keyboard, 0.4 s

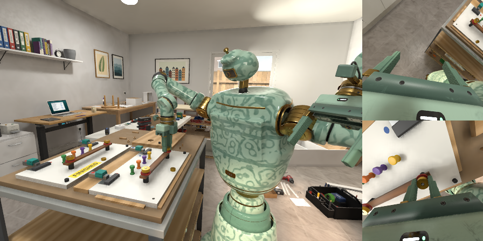R -60 291 786, 0 100 0, 52 0 85, 27. L 288 122 351, -57 81 -14, -23 1 97, 110. Base. Camera 376, 0 20 98, 100 -2 0

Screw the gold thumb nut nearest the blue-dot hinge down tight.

R> w1 z15
